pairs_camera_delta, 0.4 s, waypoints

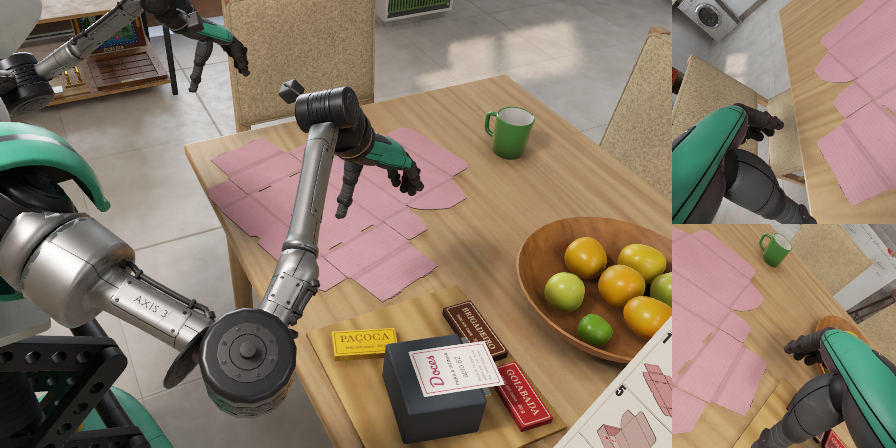R 54 -42 1016, -3 76 65, 77 -40 50, 96, tips 15 -12 123, 21 106 124, 4 106 125, -13 107 122, -28 104 102. L -231 -289 1326, -3 76 65, -77 40 -50, 96, tips 15 12 123, 21 -106 124, 4 -106 125, -13 -107 122, -28 -104 102. Base. Camera 1591, 3 -76 -65

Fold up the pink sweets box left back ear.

R: position x=-4 y=-2 z=-2 rotation rx=+0.0 ry=+0.2 rz=-0.2 | L: position x=-3 y=-1 z=+0 rotation rx=+0.0 ry=+0.2 rz=-0.2 | base forward=-34 left=+58 turn_left=-7.5
